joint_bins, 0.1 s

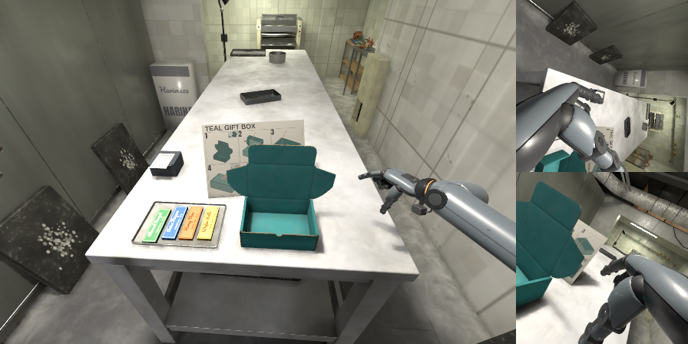R joints 22 67 -27 95 84 -26 -8, 674 -331 195, 35 28 -90, 84 33 43, 71, tips 17 -13 122, 29 105 124, 6 44 75, -13 40 67. L joints -28 48 67 133 -102 65 -44, 420 421 506, 92 -38 12, -35 -60 72, 71, tips 17 13 122, 29 -105 124, 6 -44 75, -13 -40 67. Torso joints 854. Base. Head 3 38. Camera 136 4 682, 79 4 -62, 5 -100 0

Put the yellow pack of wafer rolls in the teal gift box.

128 128 128 128 128 128 127 188 128 128 128 128 128 128 128 128 128 128 128 128 135 126 114 122 138 115 145 188 128 128 128 128 128 128 128 128 128 128 128 128 129 128 128 128 128 128
